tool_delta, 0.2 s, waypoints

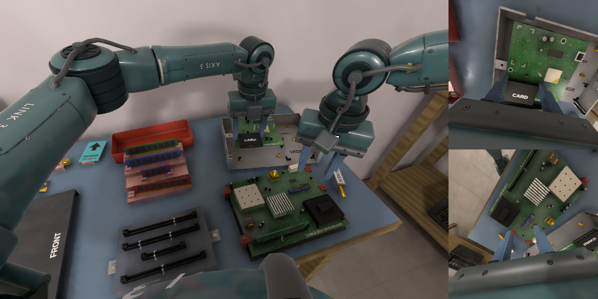R 187 322 279, -1 100 0, -93 -1 38, 42. L 67 362 444, 1 100 0, 99 -1 11, 61. Base. Camera 436, 0 69 72, 100 0 0

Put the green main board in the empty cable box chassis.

R500500500 L500502511501500500490 B500500500
